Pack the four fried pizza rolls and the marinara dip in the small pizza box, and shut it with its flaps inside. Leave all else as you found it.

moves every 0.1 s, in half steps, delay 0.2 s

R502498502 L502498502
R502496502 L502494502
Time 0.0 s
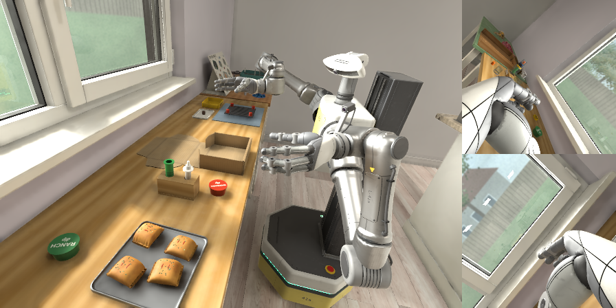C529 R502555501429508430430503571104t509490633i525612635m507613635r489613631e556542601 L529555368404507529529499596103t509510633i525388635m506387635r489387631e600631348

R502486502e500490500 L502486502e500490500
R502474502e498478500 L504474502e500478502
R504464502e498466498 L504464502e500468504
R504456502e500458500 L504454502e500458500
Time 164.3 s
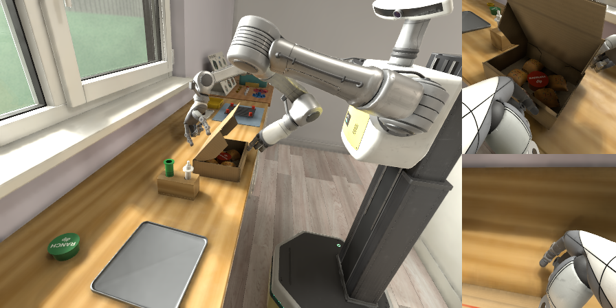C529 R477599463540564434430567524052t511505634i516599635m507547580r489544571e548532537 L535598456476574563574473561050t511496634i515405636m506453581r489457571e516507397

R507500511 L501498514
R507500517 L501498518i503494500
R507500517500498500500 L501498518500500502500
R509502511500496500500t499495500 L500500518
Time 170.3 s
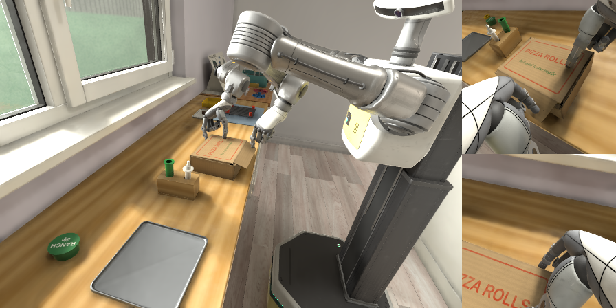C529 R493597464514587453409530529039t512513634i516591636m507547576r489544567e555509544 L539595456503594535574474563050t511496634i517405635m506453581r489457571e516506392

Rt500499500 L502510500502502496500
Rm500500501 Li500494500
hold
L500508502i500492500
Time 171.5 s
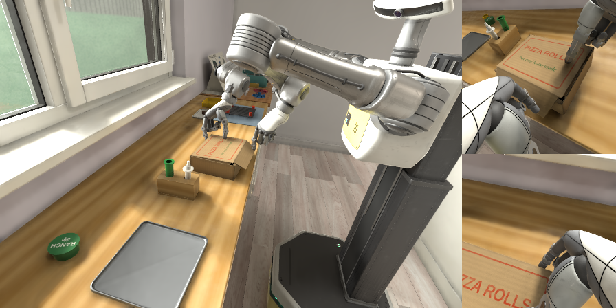C529 R494597463512587452410530531041t512513634i516592636m507547578r489543570e555508544 L542596455505594535576474560053t511496634i517399635m506453581r489457571e516506393

L516498495i499498499
L510500497
R504500498500500500500t500501500 Li499502500
Li499503501
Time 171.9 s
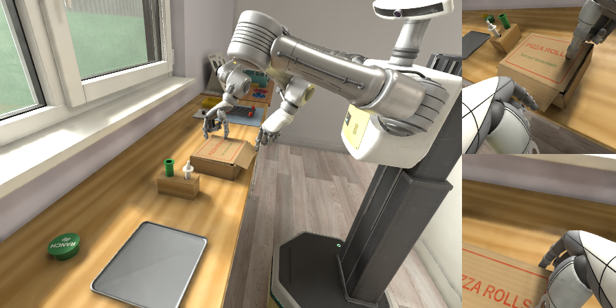C529 R494597463513587453410530532041t512512634i516592636m507547578r489543570e555508543 L545596454505594535576473560055t511496634i516396634m506453581r489457571e516505394

L502498498i499504501
L502500498i500504501
R505500494e495498492 L500502496502502502500i501503500
R507498493500502498500 L495502492504502502500
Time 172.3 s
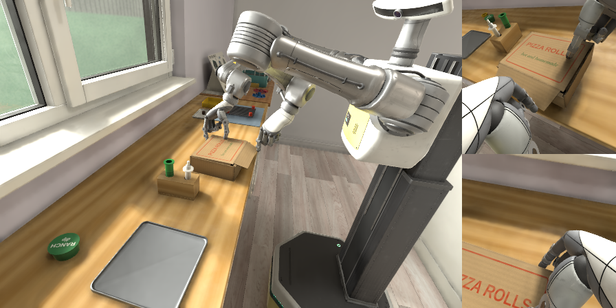C529 R494597463513587453410530532040t512513634i516592636m507547578r489543570e555508543 L545596454506594535576473560052t511496634i515401635m506453581r489457571e516505393

R507498491498502494500 L493502493506500503500
R505498492497502492500t499494500i500501500m500500502r500500501 L494502495508500505500
R504498496497502488500t498491500i500504500 L492500497509498507500i502497500
R500496498495500486500i500504500 L490496499511496509500i502496500
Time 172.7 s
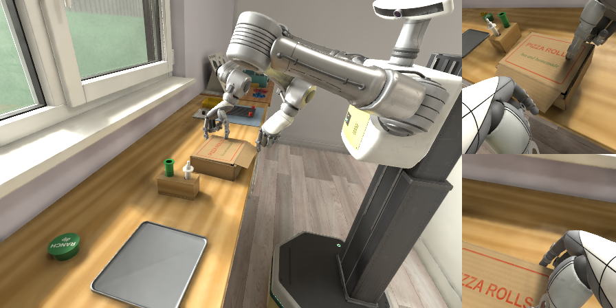C529 R495597462515586452412534533046t512510634i516597635m507547579r489543571e555507542 L543596453503592539576472558050t511496634i515406635m506453581r489457571e516506391

R498496498495500484500t499495500 L490494501511496509500i502494500
R498496500495500484500 L490494503511498509500
R500498500495500484500i500495501 L490492503511498509500i502493500
R500498500495500484500i500493501 L488492501511496511500i503493500
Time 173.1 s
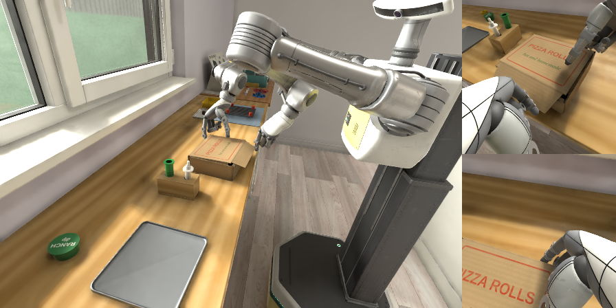C529 R494596462523583449415543532056t511504634i516605634m507547580r489543571e554511543 L541595453497589545576473558050t511496634i515405635m506453581r489457571e516506390

R500498498493500487500i499491502 L488490501513496511500
R502500498493500487500i499489502 L488490503513498509500i503493500
R502498498495500486500i499488502 L486490503511498509500i503493499
R504500496497500486500i499487501 L488492503511498509500i503494499
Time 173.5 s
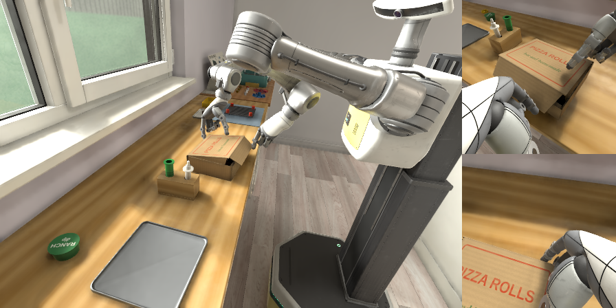C529 R493595462530578445420552530056t511503634i517604635m507547580r489543571e554514544 L539593454490584553576472558052t511496634i516402636m506453581r489457571e515505389

R504500496497500490500i499488501 L490492501509498509500
R502498498497500492500 L494494500507498507500
Ri500492500 Li502498500
Li501499500
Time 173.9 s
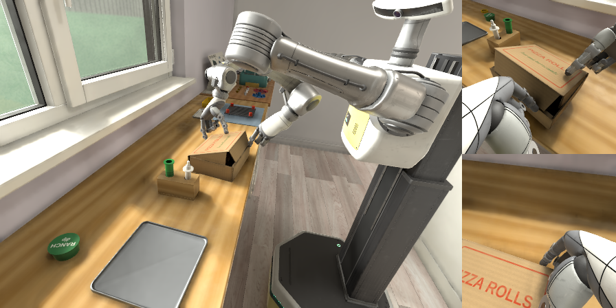C529 R493595462535575444424557529053t511503634i515598636m507547580r489543571e553517544 L536592455485580557577473558053t511496634i517399635m506453581r489457571e515505389

Ri501493500 Li501500500
Li500501500
Ri501494501 L500498500502500502500i500501500
R506496496498502500500i501495501 L496498502504502504500i500501500
